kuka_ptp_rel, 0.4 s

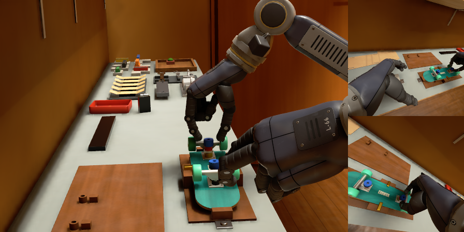R joints -50 27 54 108 -19 -86 -10, 499 -162 67, 0 0 -100, 100 -5 0, 14, tips 15 27 124, 15 67 125, 6 44 72, -10 40 65, -21 39 59. L joints -65 -12 81 125 50 -79 22, 411 154 121, 10 -70 -71, -99 -14 0, 92, tips 15 7 124, 24 -100 125, 7 -100 126, -10 -40 66, -22 -39 59. Torso joints 558. Base. Camera 466 702 331, 11 -96 -26, -99 -10 -3

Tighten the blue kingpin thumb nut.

R: PTP_REL {A1 20.38, A2 6.92, A3 -4.79, A4 -10.86, A5 24.27, A6 -18.00, A7 -48.38}
R: GRIP(13.2)
R: SET_middle({middle_x 0.2, middle_y -1.3, middle_z 1.5})
L: PTP_REL {A1 0.54, A2 -0.25, A3 -0.64, A4 -0.01, A5 0.13, A6 0.29, A7 0.01}
L: GRIP(92.5)
